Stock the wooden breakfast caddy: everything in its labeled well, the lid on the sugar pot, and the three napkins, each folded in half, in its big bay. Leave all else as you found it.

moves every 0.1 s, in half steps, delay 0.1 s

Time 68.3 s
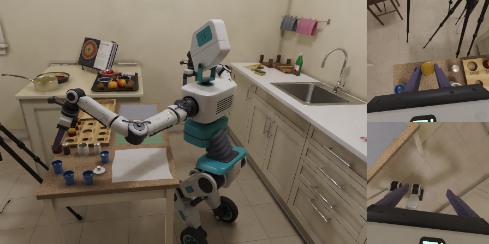C526 R523654693500600500564500577128e585620719 L362658501457590491481501598042e457629487

L484498592502514500500
L484500592500514500500
L484500592500516502500
L484500592500514502500
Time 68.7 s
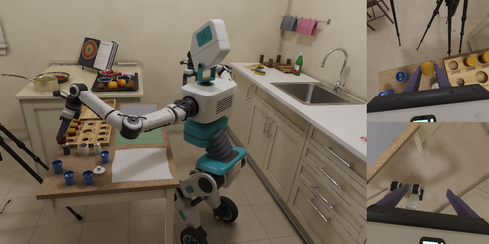C526 R523654693500600500564500577128e585620719 L359658522456590496492500600042e450626493

L485500590500514502500e473482533
L487506579500512502500e478484528
L489512565502510502500
L491526544502506500500
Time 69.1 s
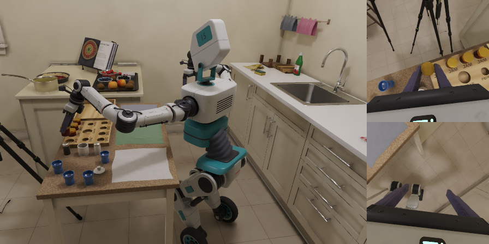C526 R523654693500600500564500577128e585620719 L355659541455589500502501600042e444623500

L496538525500504500500
L498540511
L500536502
L500528500
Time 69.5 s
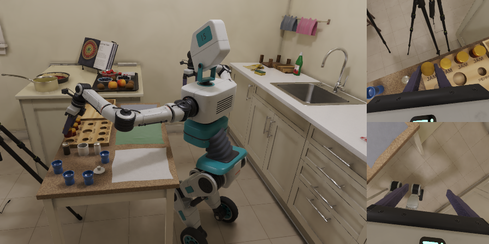C526 R523654693500600500564500577128e585620719 L354666548455589502506500600042e443623502

L500516498
L500508498
L502502500
hold
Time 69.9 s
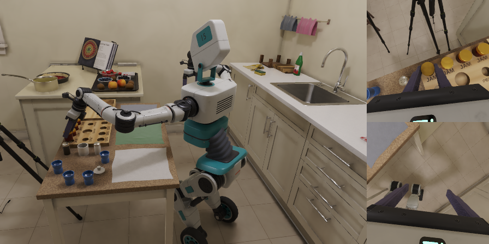C526 R523654693500600500564500577128e585620719 L354670548455589502506500600042e443624501

hold
L500500500
L500502500
L500506500
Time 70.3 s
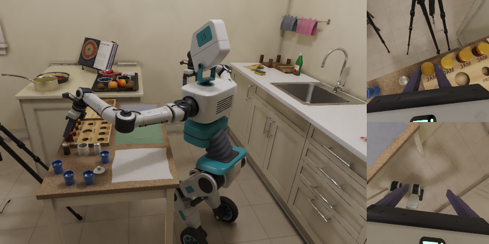C526 R523654693500600500564500577128e585620719 L354671548455589502506500600042e443624501

L500510500
L502512500
L502512500
L500514500
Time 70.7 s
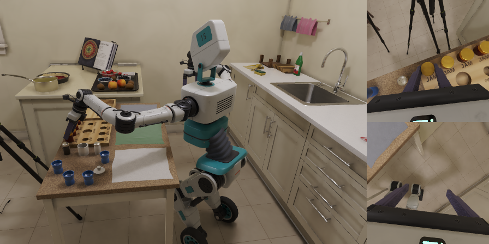C526 R523654693500600500564500577128e585620719 L354673548455589502506500600042e443625501

L500514500
L500512500
L500510500
L500508502
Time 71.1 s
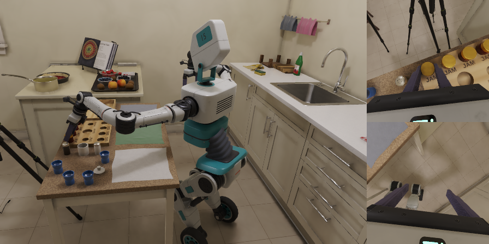C526 R523654693500600500564500577128e585620719 L354676548455589502506500600042e444625500

hold
L500502500
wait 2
L500500500500500500515
L500500500500500500510
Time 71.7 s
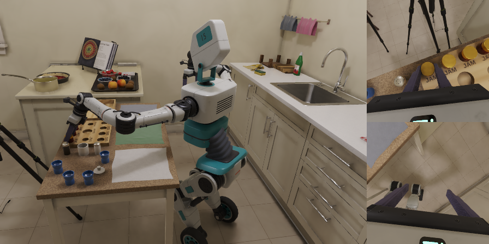C526 R523654693500600500564500577128e585620719 L354677548455589503506500600042e444626500

hold
hold
hold
hold
hold
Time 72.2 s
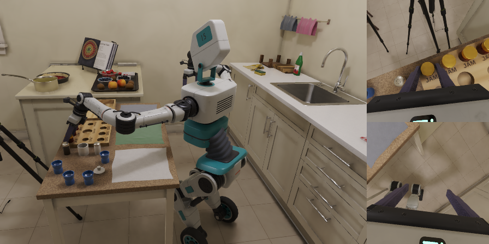C526 R523654693500600500564500577128e585620719 L354677548455589503506500600052e444626500

hold
L500496500
L500488500
L500478500
L500470500
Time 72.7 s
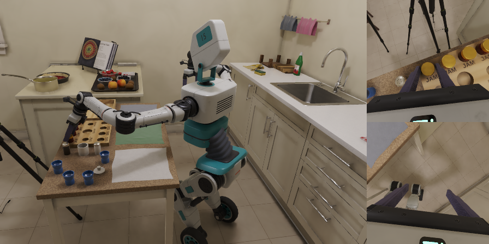C526 R523654693500600500564500577128e585620719 L354675548455589502506500600052e444625500

L500460500
L502454500500500500505
L511454492
L521460482500498500500
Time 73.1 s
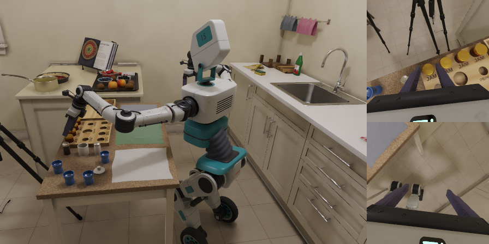C526 R523654693500600500564500577128e585620719 L355666548455589503506500600052e443624501

L537472469500494500500
L552484459500492500505
L562494451500492498500
L566500448500492498503
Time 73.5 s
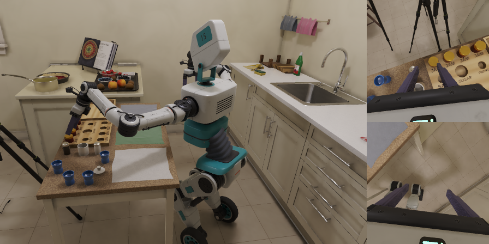C526 R523654693500600500564500577128e585620719 L364661540454589501501500600062e448625495

L562504451500494498500
L557510454500494498500e547526465
L543516466500494498500e538526475
L527520479
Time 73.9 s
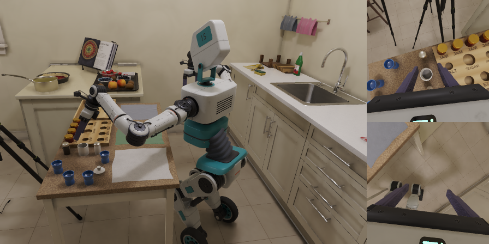C526 R523654693500600500564500577128e585620719 L377662530454589498496500600065e459631486

L513520492
L504518497500500500504
L500508500500500500500
hold
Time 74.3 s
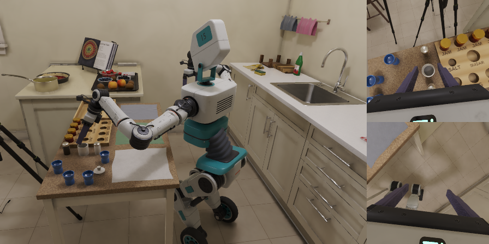C526 R523654693500600500564500577128e585620719 L380666528454589498496500600066e463633483

L500500500500500500497
hold
hold
hold
hold
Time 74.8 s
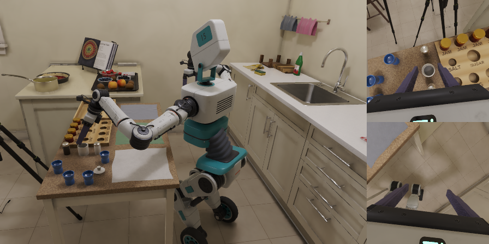C526 R523654693500600500564500577128e585620719 L380666528455589498495500600066e463633483

hold
L500502500
L500508500
L500516500
L500522500
L500526500
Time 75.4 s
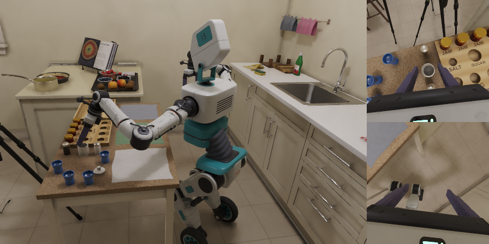C526 R523654693500600500564500577128e585620719 L380668528455589498496500600066e464634483

L500528500
L500528500
L500528500
L502526500
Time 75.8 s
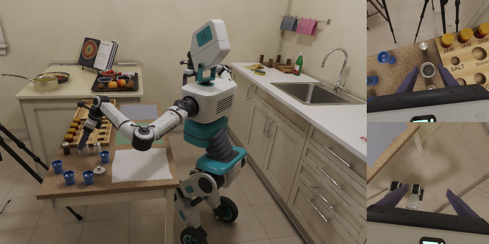C526 R523654693500600500564500577128e585620719 L380674528455589498495500600066e465634482

L502522500
L500516500
L500510500
hold
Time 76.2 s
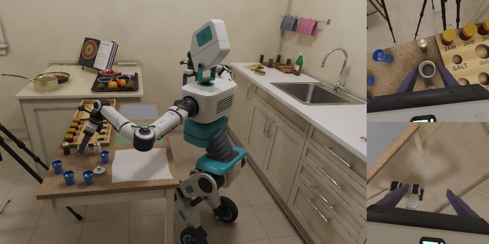C526 R523654693500600500564500577128e585620719 L380679528455589498495500600066e466634481

hold
hold
L500500500500500500496
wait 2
L500500500500500500496
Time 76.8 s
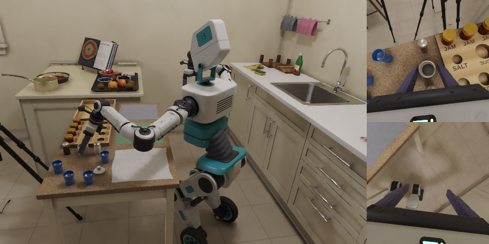C526 R523654693500600500564500577128e585620719 L380679528455589498496500600062e466634481

hold
L498500500500500500496
hold
L500500500500500500496
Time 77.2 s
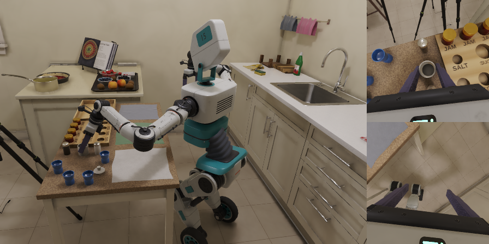C526 R523654693500600500564500577128e585620719 L380679528455589498495500600054e466634481

hold
L500500500500500500496
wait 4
L500496500
L500490500
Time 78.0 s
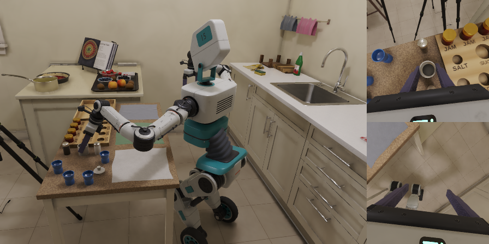C526 R523654693500600500564500577128e585620719 L380679528455589498495500600051e466634481

L500480500
L500472500
L500462500
L500454502
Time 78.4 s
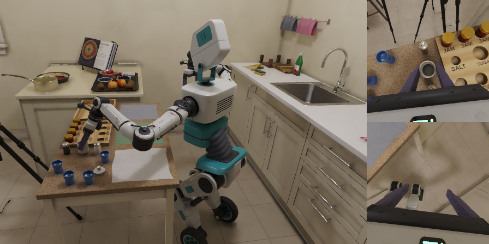C526 R523654693500600500564500577128e585620719 L380674528455589498495500600051e466634482

L499450508
L497450517
L492462534500502500500
L487474553500504500500
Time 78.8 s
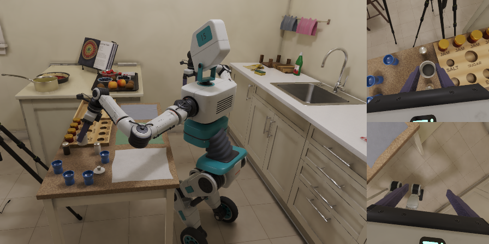C526 R523654693500600500564500577128e585620719 L379663531455589498496500600051e462632484

L483486568500506500500
L481496580500508500500
L481500587500508500500
L479500589500508500500
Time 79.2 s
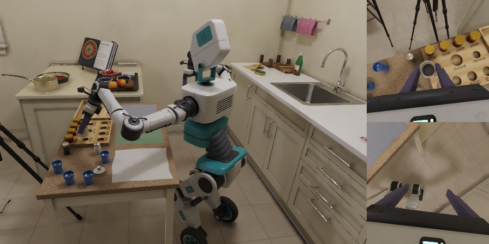C526 R523654693500600500564500577128e585620719 L376661546455589500501500600051e453627491

L479498589500508502500
L481500587500506502500e462472551
L481502580500506502500e466472551
L482504572502506502500e470482548
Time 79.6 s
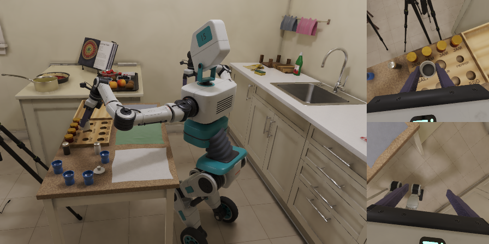C526 R523654693500600500564500577128e585620719 L371661566455589502506501600051e442622503

L487520555502506500500
L490528538
L495532519
L499532506
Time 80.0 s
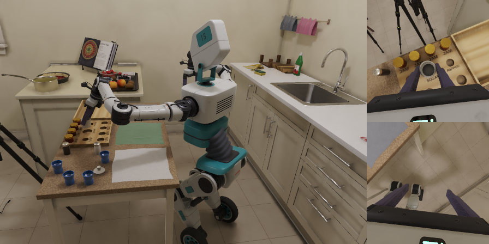C526 R523654693500600500564500577128e585620719 L368666577455589504509500600051e437620511

L502526500
L502516500
L500508500
hold
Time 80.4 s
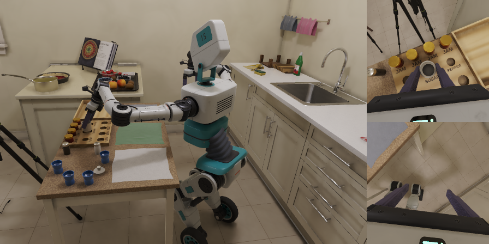C526 R523654693500600500564500577128e585620719 L369671577455589504509500600051e437621510

hold
L500498500
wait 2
L500500500
L500502500
L500506500
L500510500
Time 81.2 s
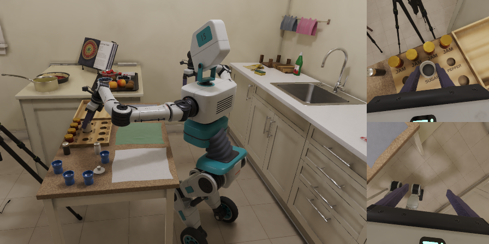C526 R523654693500600500564500577128e585620719 L368671577455589504509500600051e437621510

L500512500
L500512500
L500512500
L500514500
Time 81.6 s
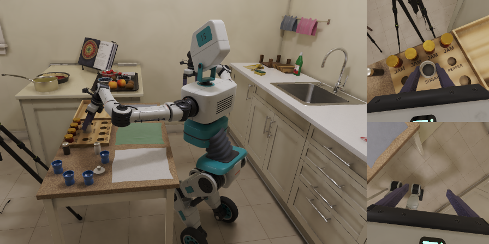C526 R523654693500600500564500577128e585620719 L368674577455589504509500600051e437622510

L502512500
L502510500
L500508502
hold
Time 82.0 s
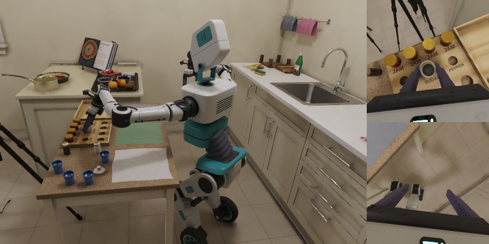C526 R523654693500600500564500577128e585620719 L369676577455589504509500600051e438623510

L500500500
L500500500
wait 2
L500500500500500500514
L500500500500500500510
hold
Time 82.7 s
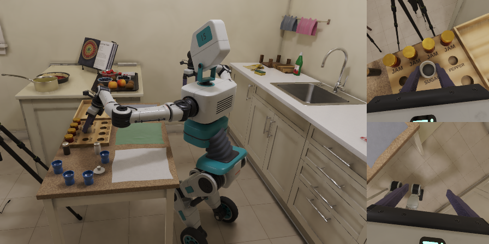C526 R523654693500600500564500577128e585620719 L369677577455589504509500600051e437623510

hold
hold
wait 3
L500496500
L500490500
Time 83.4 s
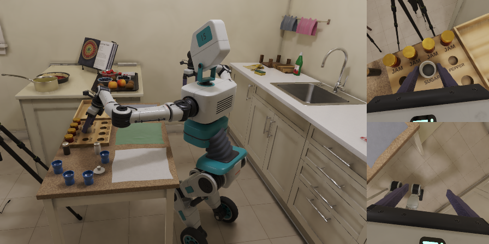C526 R523654693500600500564500577128e585620719 L369677577455589504509500600061e437623510

L500480500
L500472500
L500462500
L500456498
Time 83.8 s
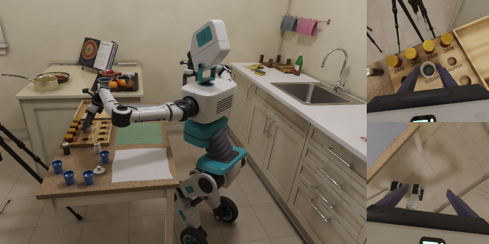C526 R523654693500600500564500577128e585620719 L369673577455589504509500600061e437622510

L498454490
L496458478500500500497
L493468461
L490480445498500500506
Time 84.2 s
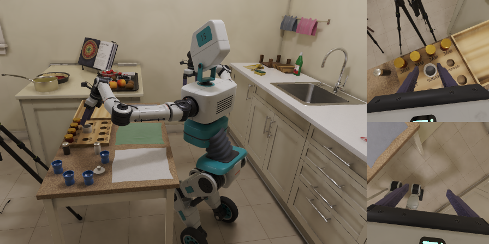C526 R523654693500600500564500577128e585620719 L368663575455589504509500600061e438620510

L486490429498498500507
L484494422500498500506
L486496417500498500500
L485498415500498500497
